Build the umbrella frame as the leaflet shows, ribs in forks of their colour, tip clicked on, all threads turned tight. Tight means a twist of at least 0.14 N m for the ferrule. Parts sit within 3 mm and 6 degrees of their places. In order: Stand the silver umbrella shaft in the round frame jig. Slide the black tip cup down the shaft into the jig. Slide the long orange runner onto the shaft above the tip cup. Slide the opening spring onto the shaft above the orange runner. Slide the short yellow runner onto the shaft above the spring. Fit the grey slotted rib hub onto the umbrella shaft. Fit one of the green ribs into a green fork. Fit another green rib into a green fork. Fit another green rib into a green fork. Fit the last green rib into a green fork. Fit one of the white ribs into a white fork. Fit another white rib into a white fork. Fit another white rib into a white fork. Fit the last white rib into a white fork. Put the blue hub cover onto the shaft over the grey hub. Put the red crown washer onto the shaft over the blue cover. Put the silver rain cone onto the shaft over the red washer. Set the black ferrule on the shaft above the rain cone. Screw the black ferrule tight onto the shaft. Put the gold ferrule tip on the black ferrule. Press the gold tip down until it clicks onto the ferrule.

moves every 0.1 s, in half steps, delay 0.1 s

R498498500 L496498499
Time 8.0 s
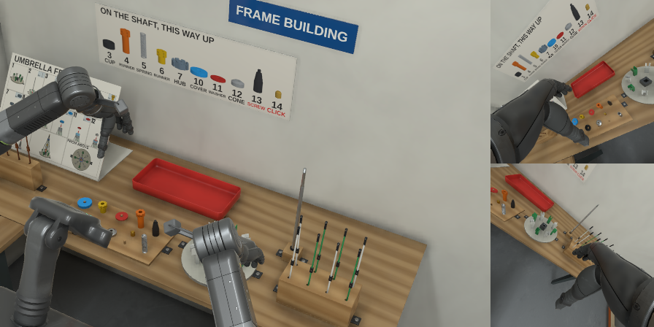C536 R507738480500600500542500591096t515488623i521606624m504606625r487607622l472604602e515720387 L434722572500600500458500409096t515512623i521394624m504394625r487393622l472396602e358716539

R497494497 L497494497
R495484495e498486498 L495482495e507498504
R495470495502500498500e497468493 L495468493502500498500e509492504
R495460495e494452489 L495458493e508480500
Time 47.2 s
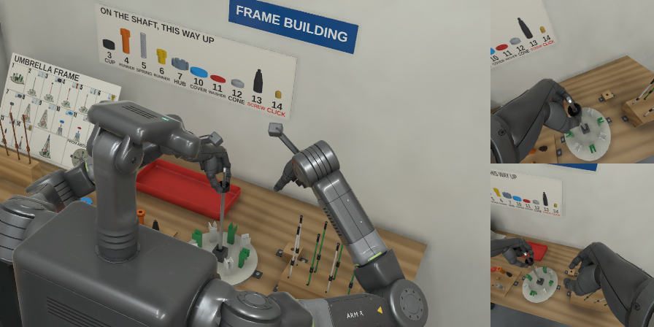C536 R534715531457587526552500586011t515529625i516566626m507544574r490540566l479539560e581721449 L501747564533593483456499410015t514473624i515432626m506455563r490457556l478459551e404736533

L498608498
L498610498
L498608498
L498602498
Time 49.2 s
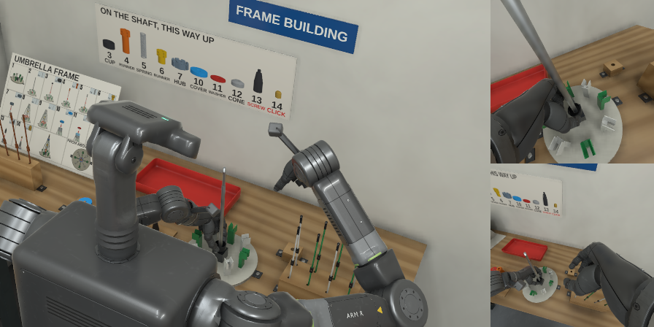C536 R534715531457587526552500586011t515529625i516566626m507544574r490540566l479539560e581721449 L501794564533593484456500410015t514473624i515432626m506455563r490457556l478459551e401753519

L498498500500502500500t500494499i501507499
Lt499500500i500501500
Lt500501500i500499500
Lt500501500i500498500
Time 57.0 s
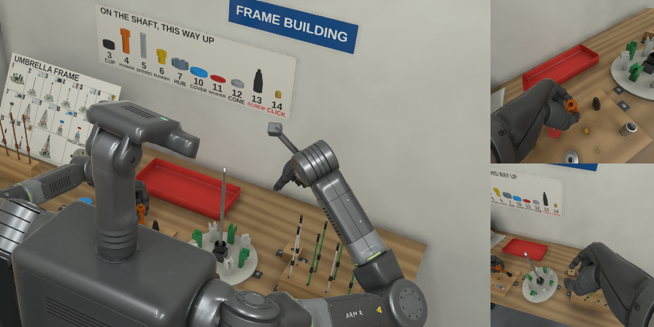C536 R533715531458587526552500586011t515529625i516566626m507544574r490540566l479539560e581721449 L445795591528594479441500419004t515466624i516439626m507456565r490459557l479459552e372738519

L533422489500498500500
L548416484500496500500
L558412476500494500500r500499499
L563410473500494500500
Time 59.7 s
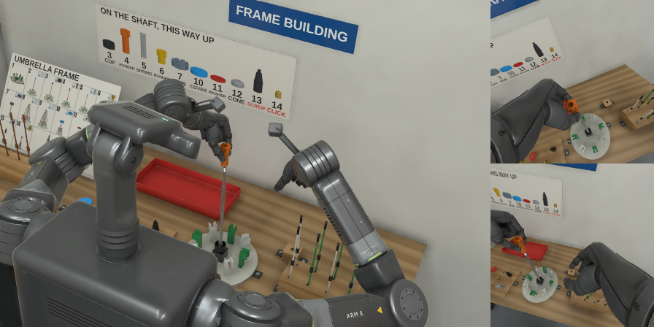C536 R534715531457587526552500586011t515529625i516566626m507544574r490540566l479539560e581721449 L501721564532593484456500410004t516466624i516439626m507455562r490457556l478459551e407717541

hold
hold
L500498498502500500500
L501500496504500501500
L501504494504500501500
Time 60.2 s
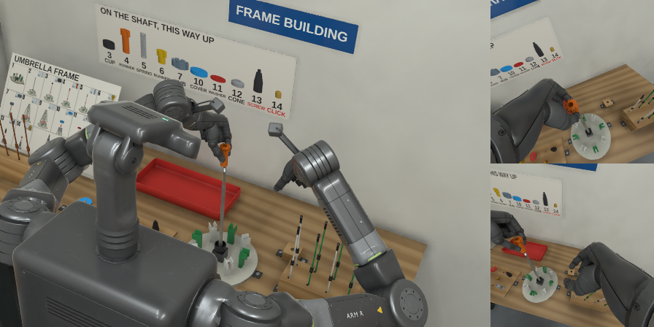C536 R534715531458587526552500586011t515529625i516566626m507544574r490540566l479539560e581721449 L501722564532594485456501410004t516466624i516439626m507455562r490457556l478459551e406717541

L501508494
L499508496502500500500e494500499
L498508498
L498506500
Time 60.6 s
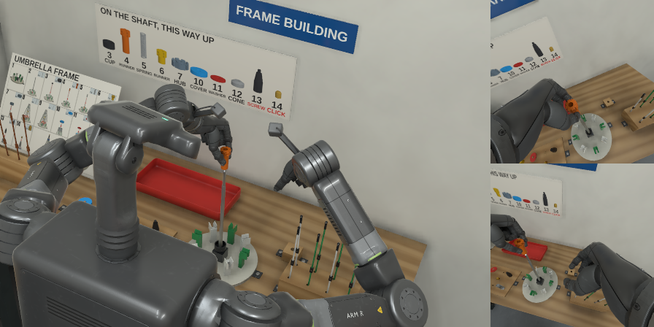C536 R534714531457587526552500586011t515529625i516566626m507544574r490540566l479539560e581721449 L501724564531594487456502410004t516466624i516439626m507455562r490457556l478459551e406718540

L498506498
L498502498
hold
hold
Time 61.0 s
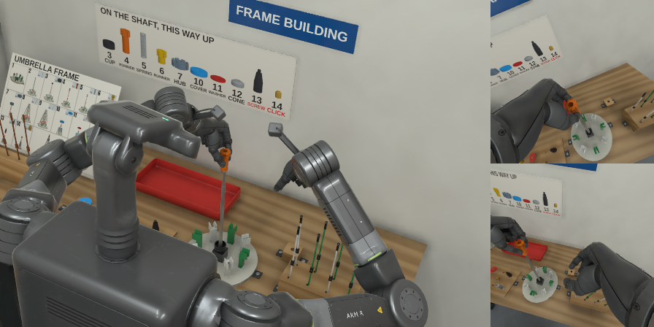C536 R534715531457587526552500586011t515529625i516566626m507544574r490540566l479539560e581721449 L501725564531594487456502410004t516466624i516439626m507455562r490457556l478459551e405718540

L498514498
L498534498
L500560498
L500580500
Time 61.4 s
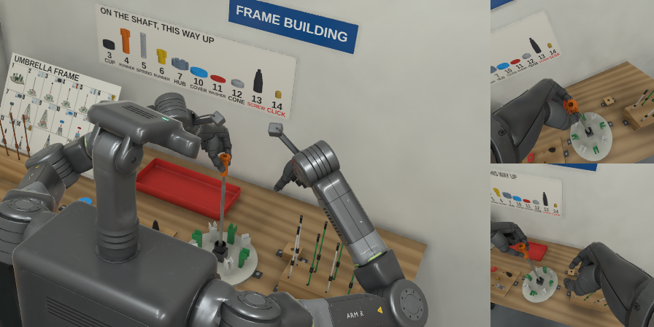C536 R534715531457587526552500586011t515529625i516566626m507544574r490540566l479539560e581721449 L501730564531594487456502410004t516466624i516439626m507455562r490457556l478459551e405720539

L498598498500500498500
L498604498
L498608498e481546475
L498608498e483542476
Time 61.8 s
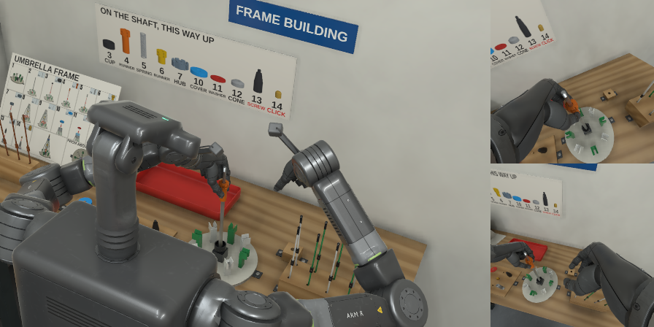C536 R534715531458587526552500586011t515529625i516566626m507544574r490540566l479539560e581721449 L501752564532594487456502410004t516466624i516439626m507455562r490457556l478459551e401731535

L498608498e487542475
L500608498
L500600498
L498588498
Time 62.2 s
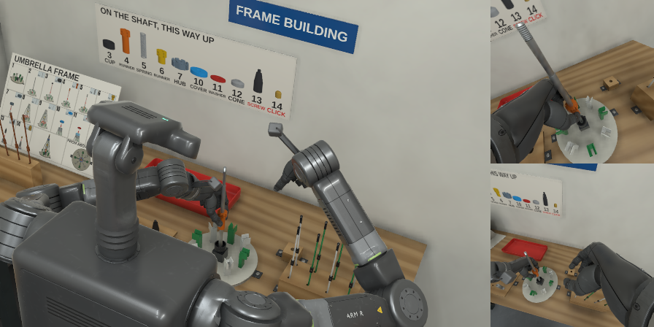C536 R534715531458587526552500586011t515529625i516566626m507544574r490540566l479539560e581721449 L501776564532594487456502410004t516466624i516439626m507455562r490457556l478459551e398740529

L498568500
L498546500
L500524498
L500510498
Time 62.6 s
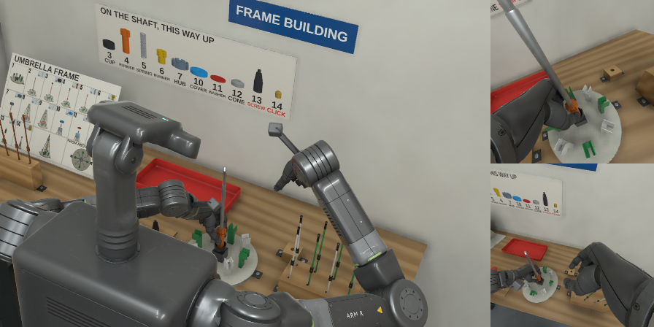C536 R534715531458587526552500586011t515529625i516566626m507544574r490540566l479539560e581721449 L501789564532594487456502410004t516466624i516439626m507455562r490457556l478459551e398746525

hold
hold
Lt501492498i501509497
Lt500497499i500503499
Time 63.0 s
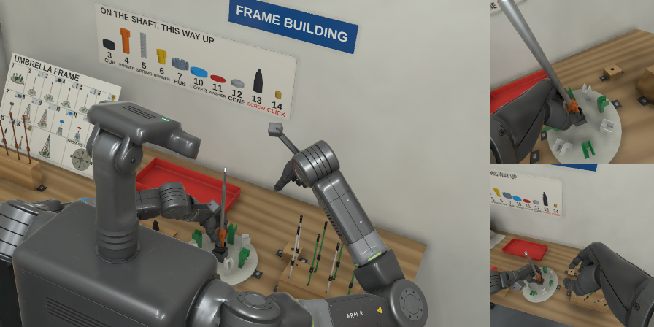C536 R534715531458587526552500586011t515529625i516566626m507544574r490540566l479539560e581721449 L501790564532594487456503410004t516466624i516439626m507455562r490457556l478459551e399747525

Lt500501500i500499500
Lt500501500i500499500
Lt500502500i500498500
Lt500502500i500498500
Lt500506500i500495500m500500502r500501501l500501501
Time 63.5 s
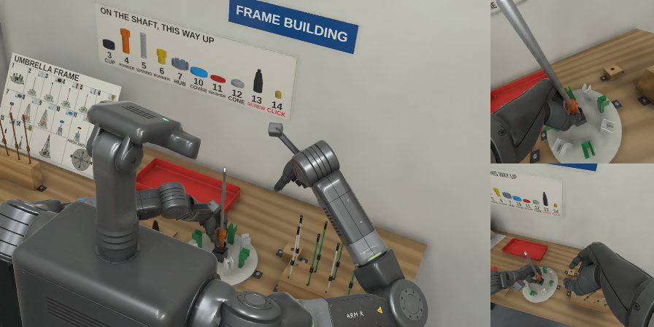C536 R534715531457587526552500586011t515529625i516566626m507544574r490540566l479539560e581721449 L501790564532594487456502410008t516468624i516437626m507455562r490457556l478459551e399747525

L498498498500502498500t500507500i500494500m500501506r500503503l501502503
Lt499505500m500501508r500502506l500502505
Lm499501507r500501504
Li499500500m499500506r500500503l500500502
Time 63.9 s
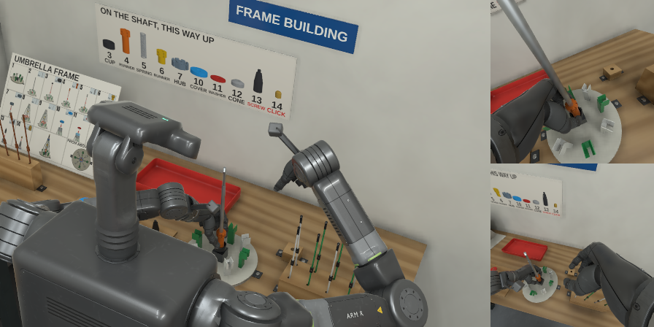C536 R534715531457587526552500586011t515529625i516566626m507544574r490540566l479539560e581721449 L501790564533594487456503410017t516475624i516431626m507456568r490460559l479461554e398747525

Lm500500502r500500502l501500502
L500496500m500500502r500500502
L498490502r500500502
L493482503m500500502r500500502l500500502
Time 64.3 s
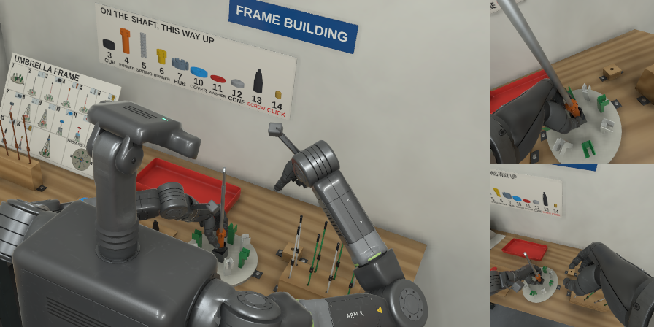C536 R534715531457587526552500586011t515529625i516566626m507544574r490540566l479539560e581721449 L501790564533594487456503410017t515475624i515430626m506457573r490460563l479461557e398747525

L487470505r500500502
L480458508t500497500i500504500r500500502l500500502
L471452512500498500500i500504499
L459450518500496500500t500492498i501508498m500500498r500500499l501500499e466468513
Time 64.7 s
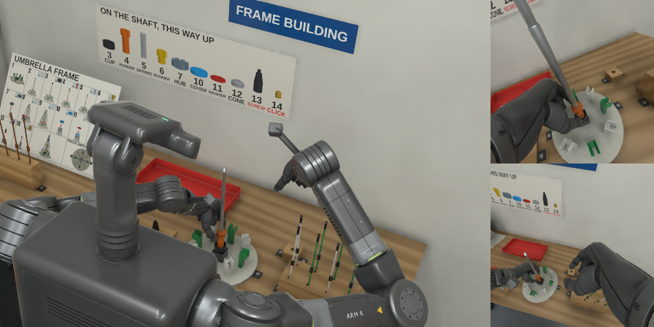C536 R534715531457587526552500586011t515529625i516566626m507544574r490540566l479539560e581721449 L499784565533594487456503410016t515475624i515431626m506457574r490460565l478461559e396744526

L443450527500494500500t500499500i500501500m500499500r500500501l501500500
L429450534500492500500t500497500i500503500m500500499r500500499
L418462531498490500500t501495499i501506499m500500498r500499498l500499498
L409476522498486500500t500501500i500500501m500500501r500500501l500500501
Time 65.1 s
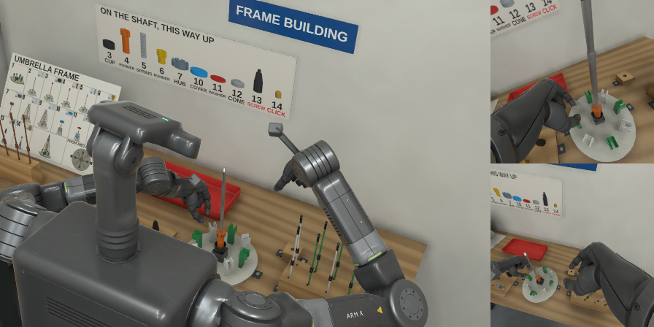C536 R534715531457587526552500586011t515529625i516566626m507544574r490540566l479539560e581721449 L487774571533594489460503409010t515471624i515436625m507456573r490460566l479461559e386738528

L407500503498482500500t500502501r500500501l500500501
L404518488498478500500i499496501
L407534474498476502500
L410542471498476502500
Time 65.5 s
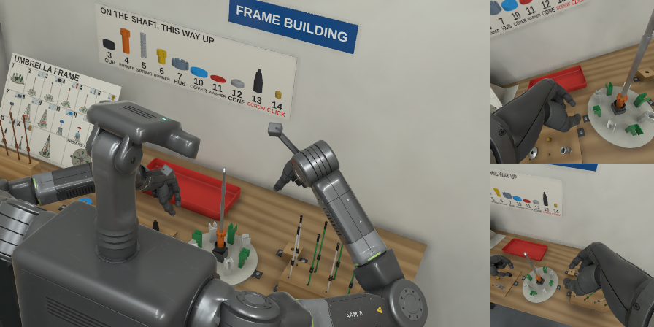C536 R533715531457587526552500586011t515529625i516566626m507544574r490540566l479539560e581721449 L467773573535593492472502404010t515471625i515436626m507457574r490460566l479461560e370733522

L428544472498480500500e445482462
L443542478498484500500
L466532487498490500500
L487522493500496500500
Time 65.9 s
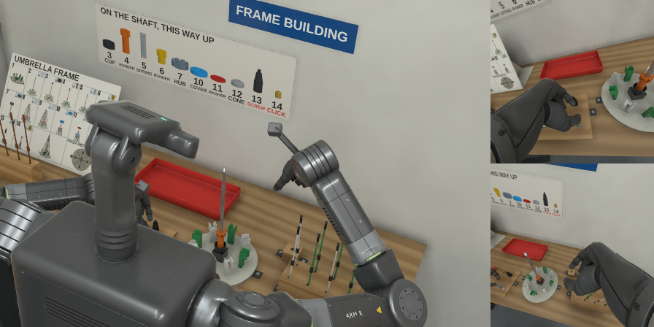C536 R533714531458587526552500586011t515529625i516566626m507544574r490540566l479539560e581721449 L451783567536593496487500401010t515471625i515436626m507456574r490460566l479461560e358730513

L497510497
hold
hold
hold
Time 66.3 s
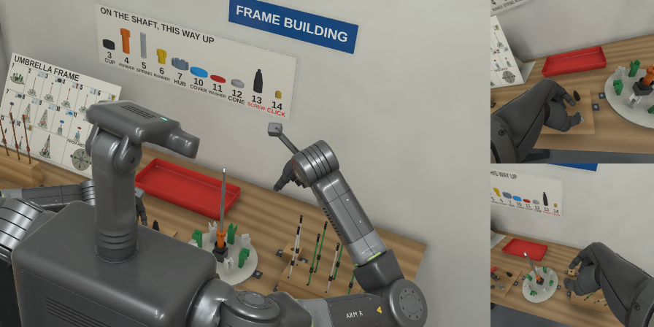C536 R533715531458587526552500586011t515529625i516566626m507544574r490540566l479539560e581721449 L449786567536593496489500401010t515471625i515436626m507456574r490460566l479461560e357730512

hold
hold
L504498499
hold
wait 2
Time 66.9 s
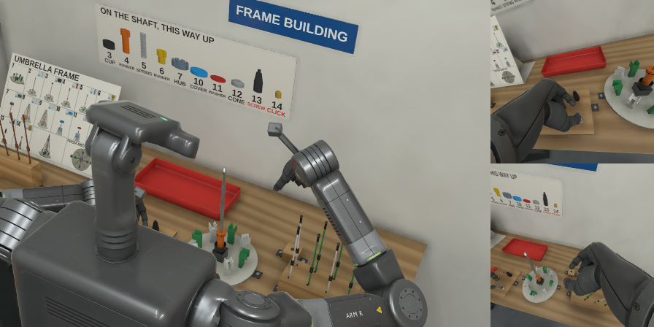C536 R533715531458587526552500586011t515529625i516566626m507544574r490540566l479539560e581721449 L450786567536593496489500401010t515471625i515436626m507456574r490460566l479461560e357731512

L501506496
L501514496500498502500
L501524496
L501530496
L501532496
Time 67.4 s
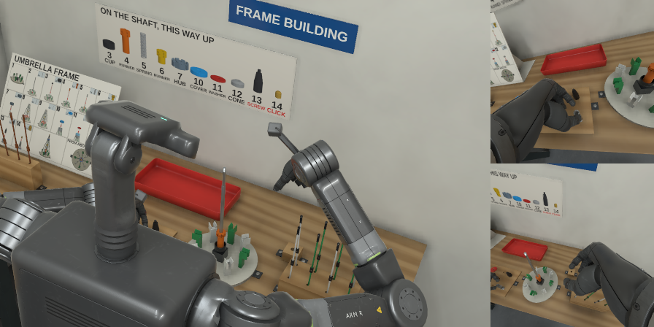C536 R533714531458587526552500586011t515529625i516566626m507544574r490540566l479539560e581721449 L450788566535593496490500401010t515471625i515436626m507456574r490460566l479461560e358733512

L500530498
L500528498
L500526498
L500518498
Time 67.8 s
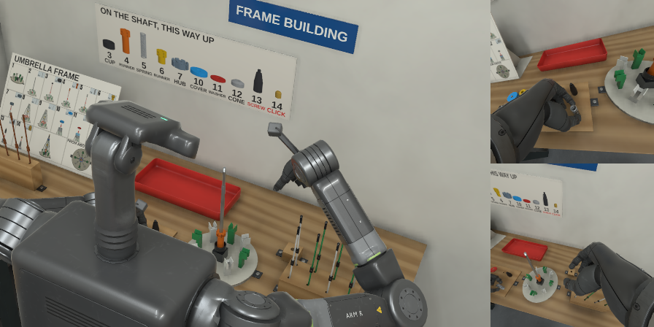C536 R533715531458587526552500586011t515529625i516566626m507544574r490540566l479539560e581721449 L450796566535593496490500401010t515471625i515436626m507456574r490460566l479461560e360736510

L500508498
hold
hold
Lt500495500i500504500
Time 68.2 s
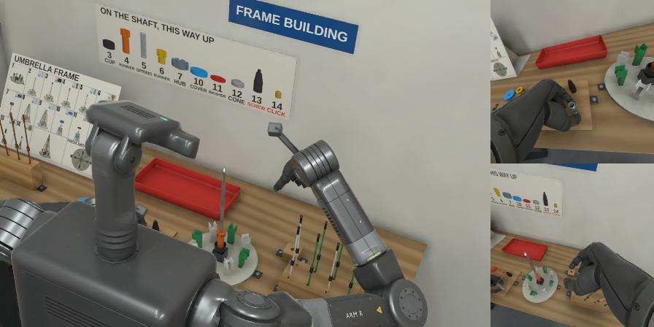C536 R533715531458587526552500586011t515529625i516566626m507544574r490540566l479539560e581721449 L450799566535593496490500401010t515471625i515436626m507456574r490460566l479461560e360737510

Lt500493500i501506500
Lt500493500i501506500
Li501506500
Lt500495498i500505498m500500499
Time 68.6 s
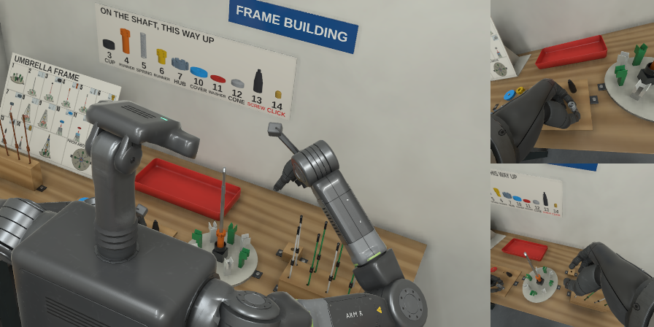C536 R533715531458587526552500586011t515529625i516566626m507544574r490540566l479539560e581721449 L450799566535593496490500401004t515466625i516439626m507456574r490460566l479461560e360737510

Lt501491497i501509497m500500497r500500498l500500498
Lt501487495i502512495r500500497
Li502511496m500500497r500500497l501500497
Lt501487496i502512496m500500497r500500497
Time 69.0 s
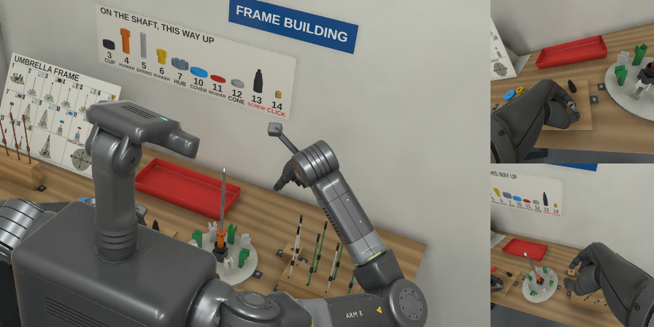C536 R533715531458587526552500586011t515529625i516566626m507544574r490540566l479539560e581721449 L450799566535594496490500401002t515465624i516441625m507456572r490460564l479461558e360737510

Lm500500497r500500497l501499497
Lm500500497r500500497
hold
L500490500m500500497r500500497l500500498
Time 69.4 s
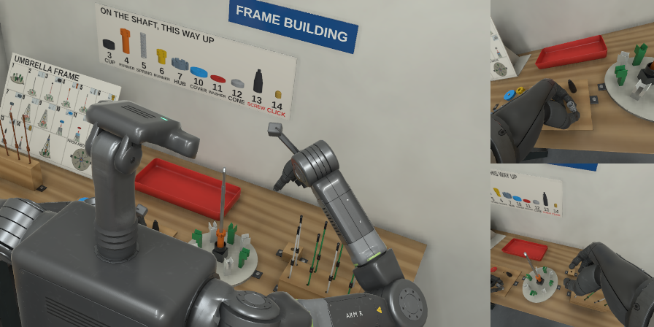C536 R533715531458587526552500586011t515529625i516566626m507544574r490540566l479539560e581721449 L450799566535594496490500401001t515464624i516441626m507456568r490460560l479460555e360737510

L500480500
L502464500m500500497r500499497l500500498
L505450503
L512434509500502500500m500499497l500499499
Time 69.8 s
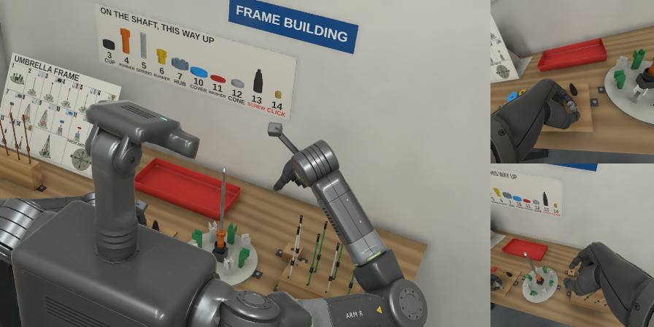C536 R533715531458587526552500586011t515529625i516566626m507544574r490540566l479539560e581721449 L450794566535594496490500401001t515464624i516441626m507456565r491459557l479460552e360736511

L521418515r499499499l500499499e506474528
R500498498e504494499 L530408523500504500500e515474534
L535404528500506500500
L538398531500506500500t502488496r500498499l500499499
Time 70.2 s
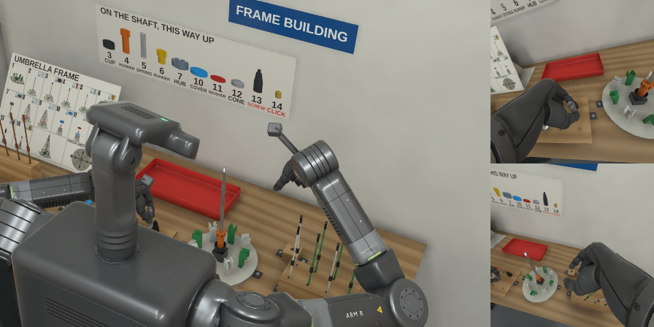C536 R533714531458587526552500585011t515529625i516566626m507544574r490540566l479539560e582721449 L455777571535593496488500401002t515464624i516441626m507455563r490458556l478459551e361731516

L538398531500504500500
L539400527500506500500
L542400523500506500500
L548404512500508500500
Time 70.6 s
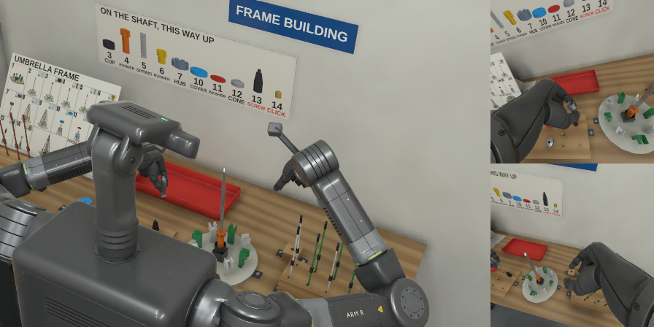C536 R533715531458587526552500586011t515529625i516566626m507544574r490540566l479539560e582721449 L463755577535593494483500401002t515464624i516441626m507455563r490457556l478458551e369727524

L558412496500512500500e555476540
L568422480500514500500
L574426469500516500500
L578430461500518498500
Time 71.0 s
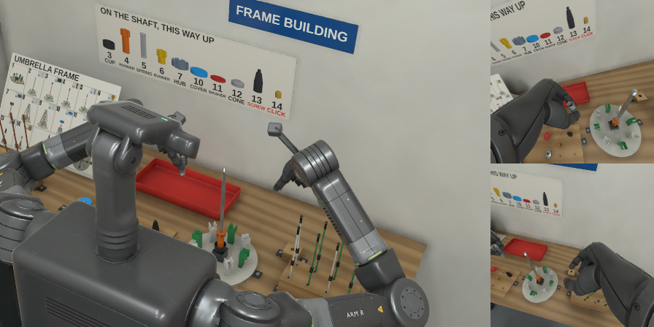C536 R533715531458587526552500586011t515529625i516566626m507544574r490540566l479539560e582721449 L477737576534593490475499403002t515464624i516441626m507455563r490457556l478458551e381723533

L578432461502518498500
L576434461502518500500
L571440464500516500500
L558458469500514500500
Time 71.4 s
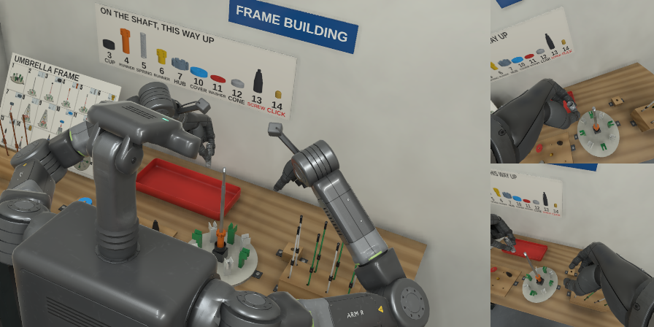C536 R533715531458587526552500586011t515529625i516566626m507544574r490540566l479539560e582721449 L491725569533594487463500407002t516464624i516441626m507455563r490457556l478458551e397718539

L539480480500510500500
L521496488
L505506495
L498506498
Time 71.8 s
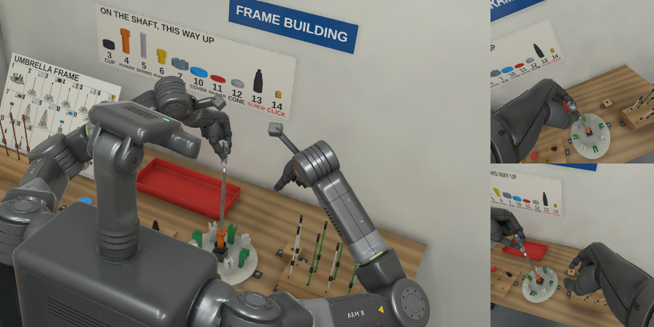C536 R534715531457587526552500586011t515529625i516566626m507544574r490540566l479539560e582721449 L501720564532594485456500410002t516464624i516441626m507455563r490457556l478458551e407715541

hold
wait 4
L496498499
hold
hold
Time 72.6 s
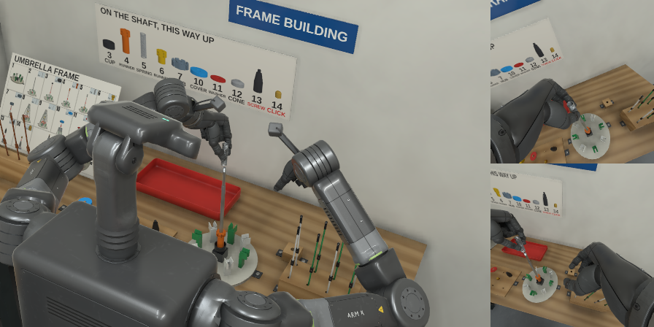C536 R534715531457587526552500586011t515529625i516566626m507544574r490540566l479539560e582721449 L501721564532594485457500410002t516464624i516441626m507455563r490457556l478458551e406716541

hold
L499498496
L499500494499502496500
L499504494
L499506494499500496500
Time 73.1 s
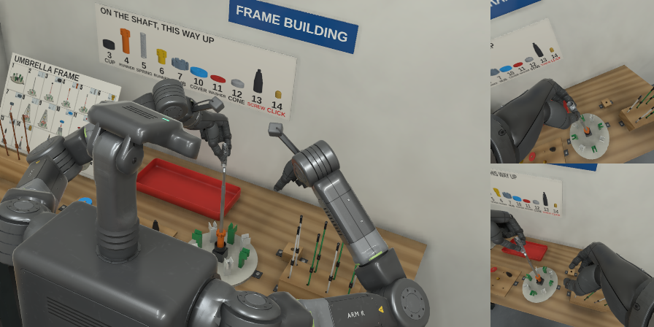C536 R534715531457587526552500586011t515529625i516566626m507544574r490540566l479539560e582721449 L501721564533593484456500410002t516464624i516441626m507455563r490457556l478458551e406716541

L501508496e492502498
L500508498
L498506498
L498504498
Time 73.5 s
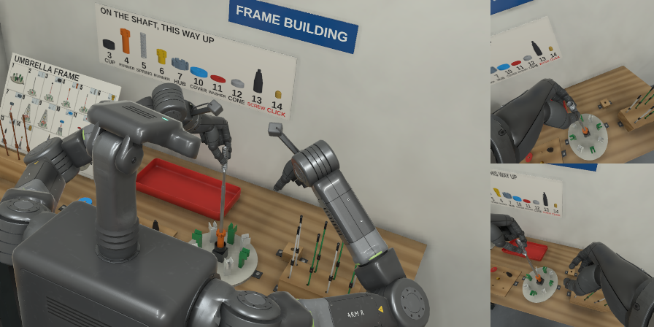C536 R533714531457587526552500586011t515529625i516566626m507544574r490540566l479539560e582721448 L501723563535592484456501410002t516464624i516441626m507455563r490457556l478458551e404717540

L498502498
hold
hold
hold
L498512498
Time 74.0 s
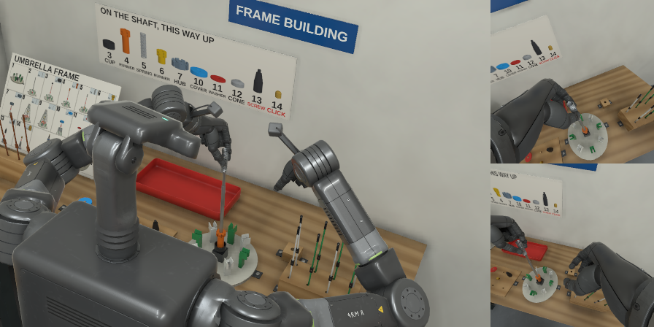C536 R534715531457587526552500586011t515529625i516566626m507544574r490540566l479539560e582721448 L501724563535592484456501410002t516464624i516441626m507455563r490457556l478458551e404718540

L498532498
L500558500502500500500
L500578500
L500594498502500500500
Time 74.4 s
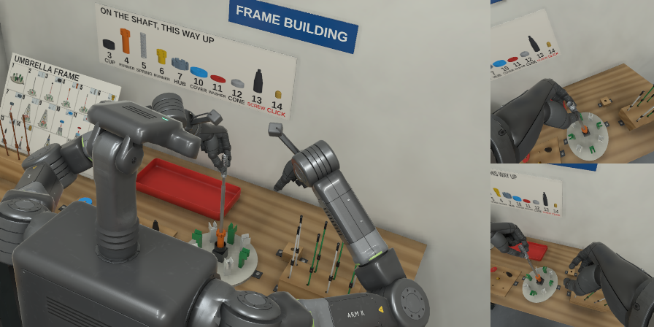C536 R534715531458587526552500586011t515529625i516566626m507544574r490540566l479539560e582721448 L501731563534593484456501410002t516464624i516441626m507455563r490457556l478458551e403722539

L498602498
L498604498504500501500
L500602498e487542477
L500598498e488536479
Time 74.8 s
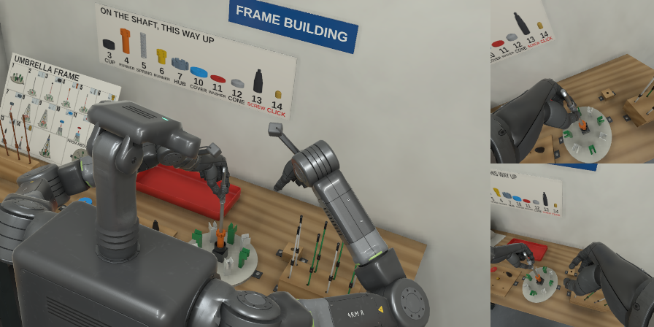C536 R534715531458587526552500586011t515529625i516566626m507544574r490540566l479539560e582721448 L501753563534593485456502410002t516464624i516441626m507455563r490457556l478458551e399732534

L498586500502500500500
L498566500
L500542498
L500522498
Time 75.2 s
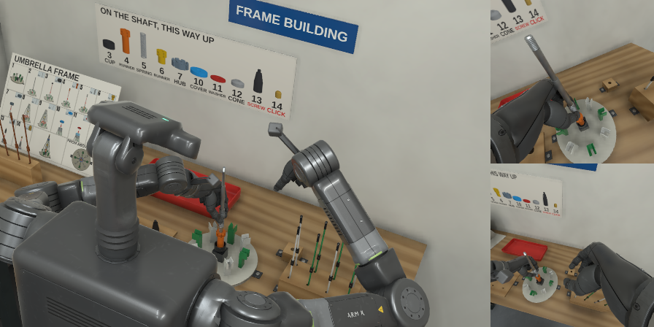C536 R534715531458587526552500586011t515529625i516566626m507544574r490540566l479539560e582721449 L501772563533593486456503410002t516464624i516441626m507455563r490457556l478458551e397739530

L500508498
hold
hold
hold
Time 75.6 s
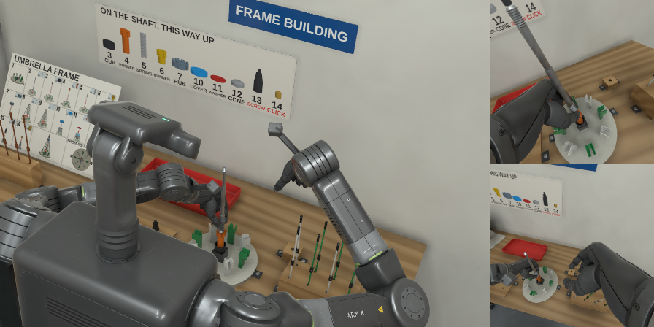C536 R533714531458587526552500586011t515529625i516566626m507544574r490540566l479539560e582721449 L501775563533593487456503410002t516464624i516441626m507455563r490457556l478458551e397741529

Lt501494498i501507498
Lt500501500i500501500
Li500499500
Lt500501500i500498500
Lt500501500i500498500
Lt500502500i499497500
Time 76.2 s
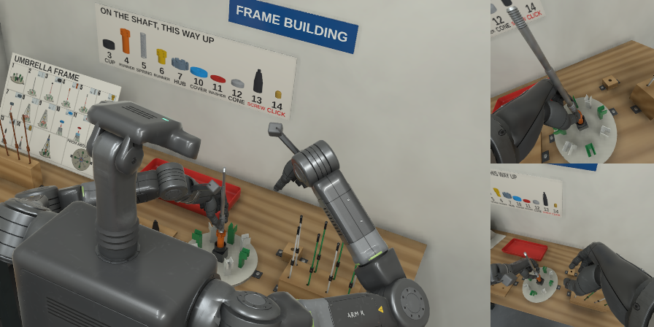C536 R533715531457587526552500586011t515529625i516566626m507544574r490540566l479539560e582721449 L501775563533593487456503410005t515467625i516439626m507455563r490457556l478458551e397741529

Lt500503500i499497500
Lt500503500m500500502r500501502l500501501
Lm500501507r500502506l501502505
Lm500501505r500502504l500502504
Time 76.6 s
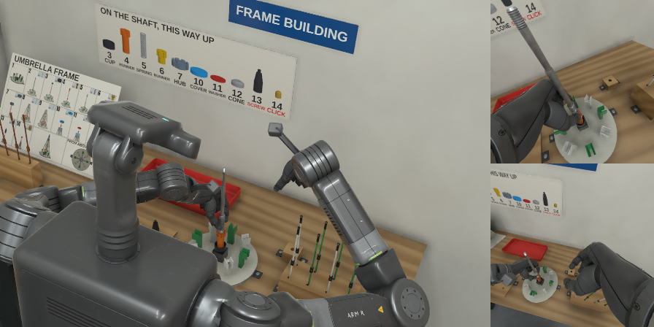C536 R534715531457587526552500586011t515529625i516566626m507544574r490540566l479539560e582721449 L501775563533593487456503410010t515470625i515435626m507455564r490457557l478459551e397741529

Lt500501500m499501507r500502507l501501506
Lm499500505
Lm500500505r500501505l501501504
Lm500500502r500500502l500500502
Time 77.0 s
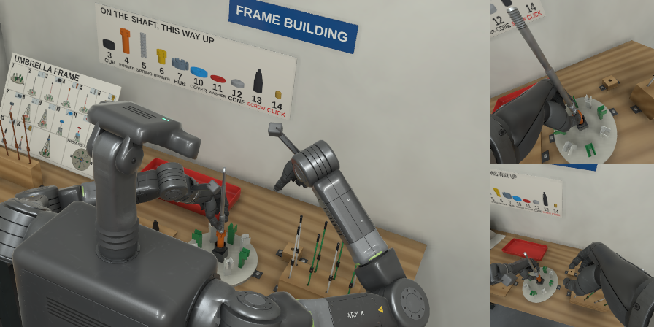C536 R534715531458587526552500586011t515529625i516566626m507544574r490540566l479539560e582721449 L501775563533593487456503410010t515470624i515435626m506457572r490460564l479460558e397741529

L496496499m500500502l500500501
L491490502
L484482507
L475474511
L462474516t500505500i500496500
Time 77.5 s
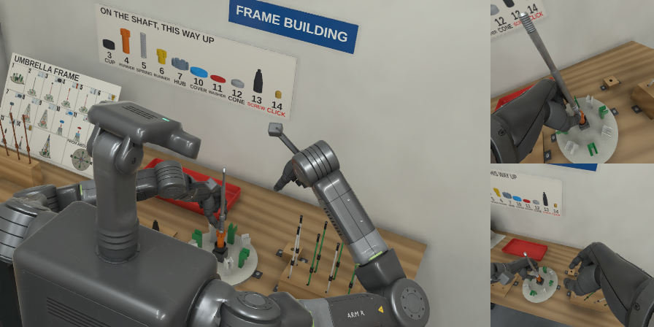C536 R534715531457587526552500586011t515529625i516566626m507544574r490540566l479539560e582721449 L500773564533593486456503410010t515471624i515435626m506457574r490460566l479461559e396740529

L448482524
L432494530
L421508536
L411518542e434474486
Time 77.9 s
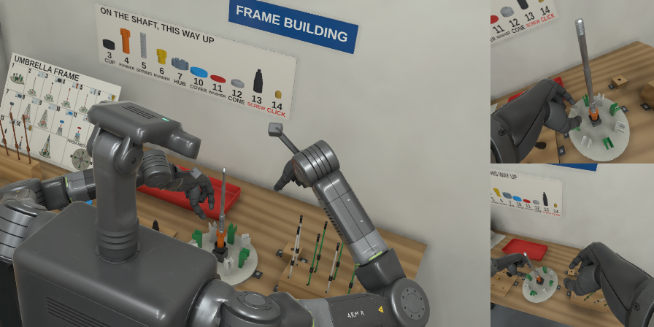C536 R534715531457587526552500586011t515529625i516566626m507544574r490540566l479539560e582721449 L489770569533593487456503410016t515475625i515432626m506456575r490460566l479461559e387736529

L407522543
L404522545
L407522543
L406524545498498502500
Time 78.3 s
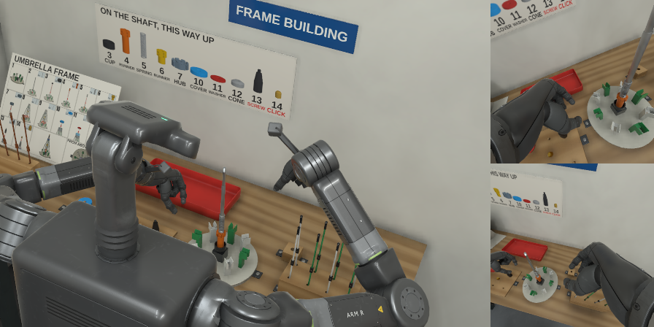C536 R533714531458587526552500586011t515529625i516566626m507544574r490540566l479539560e582721449 L470775579533593487456503410017t515475624i515431626m506456575r490460566l479461559e373731525

L406522545
L407522543
L407522543
L407522543
